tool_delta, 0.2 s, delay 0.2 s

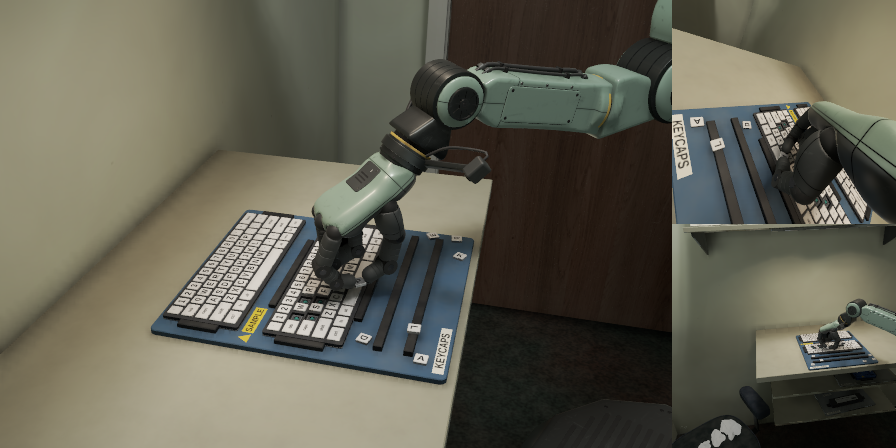R 28 505 776, 0 100 0, -93 0 -38, 3, tips 22 39 129, 24 68 131, 8 54 76, -13 51 67. Base. Camera 537, 0 47 88, 100 0 0

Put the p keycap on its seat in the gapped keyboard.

R449494501500500455497t501507497i501493497m500500500r500499500 B500500500
